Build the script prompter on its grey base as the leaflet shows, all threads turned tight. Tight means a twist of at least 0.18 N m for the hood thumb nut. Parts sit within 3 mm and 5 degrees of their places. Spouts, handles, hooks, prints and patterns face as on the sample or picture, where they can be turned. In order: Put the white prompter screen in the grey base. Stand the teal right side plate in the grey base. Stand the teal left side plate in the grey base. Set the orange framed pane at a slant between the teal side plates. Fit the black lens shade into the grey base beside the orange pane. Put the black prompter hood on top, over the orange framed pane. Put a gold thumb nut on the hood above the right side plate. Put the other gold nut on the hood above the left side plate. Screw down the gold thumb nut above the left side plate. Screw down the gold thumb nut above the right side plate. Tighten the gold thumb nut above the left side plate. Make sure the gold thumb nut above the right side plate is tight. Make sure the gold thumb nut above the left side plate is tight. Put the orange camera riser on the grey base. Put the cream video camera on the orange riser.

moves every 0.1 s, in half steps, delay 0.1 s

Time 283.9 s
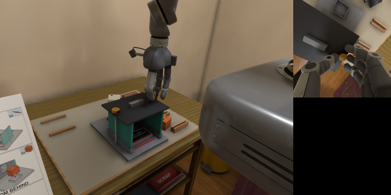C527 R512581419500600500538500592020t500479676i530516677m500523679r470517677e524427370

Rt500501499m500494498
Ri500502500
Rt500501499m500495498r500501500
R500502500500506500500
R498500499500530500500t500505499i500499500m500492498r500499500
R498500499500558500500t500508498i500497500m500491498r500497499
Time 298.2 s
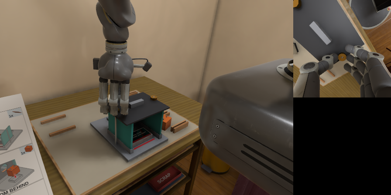C527 R480581393500600500501500400024t500476676i530518677m500523679r470518677e481445320

Rt500498500i500505501r500505501
Rt500499500i500504501r500504501
R500498500501482498500
R500496500501454498500i500502500m500500499r500502500
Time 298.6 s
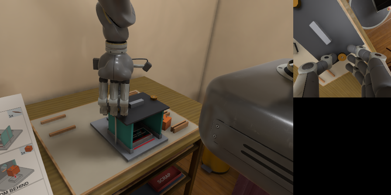C527 R480581392500600500501500400029t500473676i530523678m500526679r470523677e481445320

R500494500500426500500
R502496501500404500500i500501500m500499500r500501500
R500498500500392500500
R498498499500390500500
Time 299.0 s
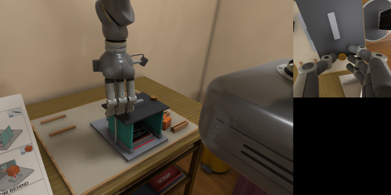C527 R480581393500600500560500420029t500473676i530524678m500525678r470524678e487437327

R498498499500388500500
R501500498500388500500
R501500498500390500500
R501500498500390500500
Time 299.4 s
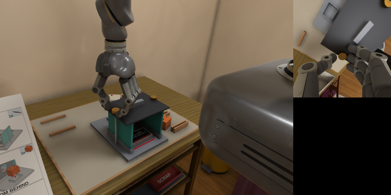C527 R480581392500600501600500494028t500473676i530524678m500525678r470524678e495431336

R501500498500390500500
R500498500498390499500
R500498500498390499500
R500500500500390500500
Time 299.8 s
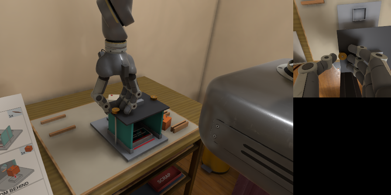C527 R480580392500600500570500571028t500473676i530524678m500525678r470524678e502427345

R503500500500390500500
R503500500500390500500
R503500500500390500500
R503500500500390500500
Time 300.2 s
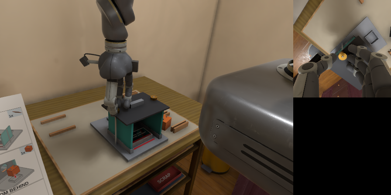C527 R480581392500600501492499600028t500473676i530524678m500525678r470524678e509425353

R502500501498390499500
R502500501498390499500
R500500500500390500500
R500500500500390500500
